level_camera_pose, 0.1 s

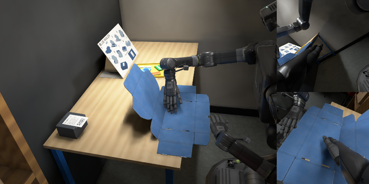R 166 815 1080, 38 89 23, -31 36 -88, 30, tips 55 104 74, 26 143 97, 4 154 101, -17 145 98, -40 123 85. L 358 933 891, 5 91 42, -10 42 -90, 29, tips 55 -104 75, 27 -143 97, 5 -153 102, -18 -145 98, -40 -123 85. Base. Camera 1649, -5 57 82, 100 9 0
R541704520538589523469536412030t500500500i500500500m500500500r500500500l500500500 L590733473505591542490542410029t500500500i500500500m500500500r500500500l500500500 B500500500

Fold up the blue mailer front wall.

R542707521543585530470544416015t501499500m488486513r500498501 L587727475505591542490542410029
